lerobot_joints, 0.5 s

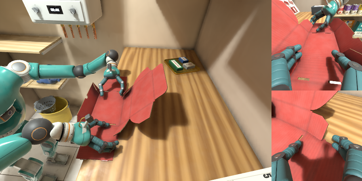R joints 131 63 -84 91 -107 44 -56, 727 -56 21, 69 40 -60, 56 -83 8, 83, tips 0 -51 145, 12 50 147, -12 50 146. L joints 92 51 -6 67 102 -88 35, 674 160 42, 19 -88 -43, -98 -17 -9, 82, tips 0 50 145, 12 -49 147, -12 -49 147. Torso joints 283. Base. Camera 862 -304 492, -10 74 -66, 99 14 1
{"right_j1.pos": 130.8, "right_j2.pos": 62.6, "right_j3.pos": -84.0, "right_j4.pos": 91.4, "right_j5.pos": -107.0, "right_j6.pos": 44.2, "right_j7.pos": -55.6, "right_grip.pos": 66, "right_thumb_x.pos": 0.0, "right_thumb_y.pos": -50.6, "right_thumb_z.pos": 145.3, "right_index_x.pos": 11.5, "right_index_y.pos": 49.9, "right_index_z.pos": 146.5, "right_middle_x.pos": -11.5, "right_middle_y.pos": 50.2, "right_middle_z.pos": 146.2, "left_j1.pos": 91.7, "left_j2.pos": 50.7, "left_j3.pos": -6.2, "left_j4.pos": 67.3, "left_j5.pos": 102.0, "left_j6.pos": -87.9, "left_j7.pos": 35.1, "left_grip.pos": 65, "left_thumb_x.pos": 0.0, "left_thumb_y.pos": 49.8, "left_thumb_z.pos": 145.5, "left_index_x.pos": 11.5, "left_index_y.pos": -49.1, "left_index_z.pos": 146.8, "left_middle_x.pos": -11.5, "left_middle_y.pos": -48.9, "left_middle_z.pos": 147.0, "t1.pos": 283.2, "forward.pos": 0.0, "left.pos": 0.0, "turn_left.pos": 0.0}

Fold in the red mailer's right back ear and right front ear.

{"right_j1.pos": 130.6, "right_j2.pos": 61.5, "right_j3.pos": -85.1, "right_j4.pos": 90.7, "right_j5.pos": -108.5, "right_j6.pos": 45.2, "right_j7.pos": -55.5, "right_grip.pos": 60, "right_thumb_x.pos": 0.0, "right_thumb_y.pos": -50.9, "right_thumb_z.pos": 146.2, "right_index_x.pos": 11.5, "right_index_y.pos": 50.1, "right_index_z.pos": 146.5, "right_middle_x.pos": -11.5, "right_middle_y.pos": 50.4, "right_middle_z.pos": 146.1, "left_j1.pos": 85.5, "left_j2.pos": 52.7, "left_j3.pos": -3.3, "left_j4.pos": 72.2, "left_j5.pos": 102.2, "left_j6.pos": -86.5, "left_j7.pos": 33.3, "left_grip.pos": 66, "left_thumb_x.pos": 0.0, "left_thumb_y.pos": 49.6, "left_thumb_z.pos": 146.1, "left_index_x.pos": 11.5, "left_index_y.pos": -48.8, "left_index_z.pos": 146.8, "left_middle_x.pos": -11.5, "left_middle_y.pos": -50.0, "left_middle_z.pos": 147.0, "t1.pos": 282.7, "forward.pos": -0.1, "left.pos": 0.1, "turn_left.pos": 0.0}
